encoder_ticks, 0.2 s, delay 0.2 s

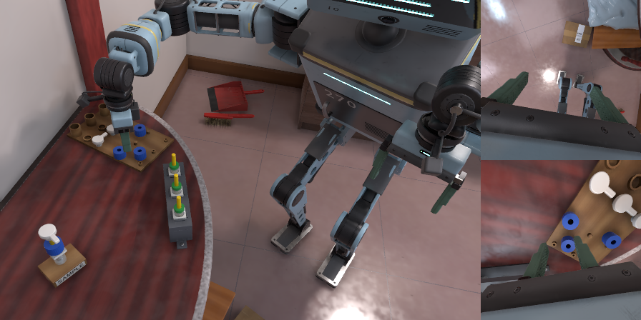R joints 111 71 -77 96 84 -86 58, 520 -454 87, -1 0 -100, -54 -84 0, 46. L joints 151 53 -83 131 116 -99 81, 380 206 297, 0 0 -100, 0 -100 0, 110. Torso joints 210. Base. Camera 961 229 805, -59 -40 -70, -63 77 9
3305,2855,1167,3146,3002,1067,2709,46,3762,2650,1102,3539,3371,920,2971,110,210,0,0,2048

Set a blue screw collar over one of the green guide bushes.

3289,2859,1141,3074,3000,1117,2637,46,3761,2650,1102,3539,3370,921,2971,110,211,0,0,2048
